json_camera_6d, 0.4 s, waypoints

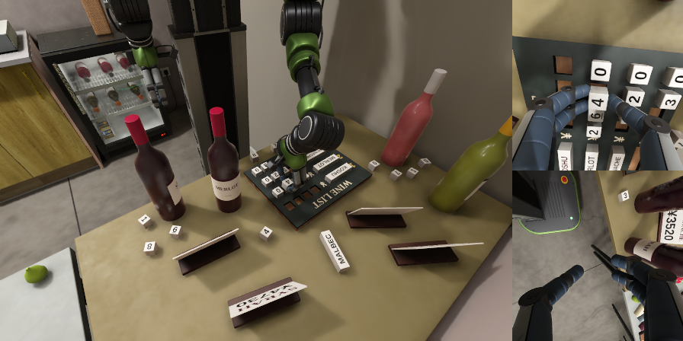R -279 -204 682, 13 88 47, 38 39 -84, 37, tips 0 -28 146, 12 26 146, -12 26 146. L 93 34 691, 1 70 72, -59 -58 57, 20, tips 0 19 145, 12 -18 146, -12 -18 146. Base. Camera 1389, -1 -70 -72
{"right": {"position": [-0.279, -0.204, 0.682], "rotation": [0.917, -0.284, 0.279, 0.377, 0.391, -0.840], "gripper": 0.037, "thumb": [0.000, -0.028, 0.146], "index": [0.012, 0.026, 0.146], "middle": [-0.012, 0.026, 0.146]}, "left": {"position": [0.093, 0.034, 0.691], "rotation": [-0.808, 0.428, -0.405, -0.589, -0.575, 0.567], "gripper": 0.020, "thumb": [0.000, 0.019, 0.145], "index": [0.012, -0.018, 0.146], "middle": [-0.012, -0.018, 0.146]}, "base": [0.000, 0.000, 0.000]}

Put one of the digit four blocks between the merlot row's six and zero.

{"right": {"position": [-0.280, -0.203, 0.682], "rotation": [0.920, -0.282, 0.272, 0.370, 0.397, -0.840], "gripper": 0.038, "thumb": [0.000, -0.028, 0.146], "index": [0.012, 0.027, 0.147], "middle": [-0.012, 0.027, 0.147]}, "left": {"position": [0.093, 0.040, 0.695], "rotation": [-0.812, 0.423, -0.401, -0.583, -0.578, 0.571], "gripper": 0.006, "thumb": [0.000, 0.012, 0.142], "index": [0.012, -0.011, 0.144], "middle": [-0.012, -0.011, 0.144]}, "base": [0.000, 0.000, 0.001]}
